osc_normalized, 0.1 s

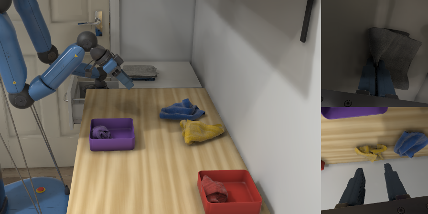R 528 -197 1007, 67 -1 -74, -6 100 -6, 36. L 408 466 607, 1 29 -96, 2 96 29, 7. Base. Camera 453 -1630 1590, 13 89 -43, 99 -12 3

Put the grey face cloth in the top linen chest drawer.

[0.000, 0.000, 0.000, 0.000, 0.000, 0.000, 0.23, 0.001, -0.002, -0.016, -0.044, 0.000, 0.001, 0.91, 0.000, 0.000, 0.000]
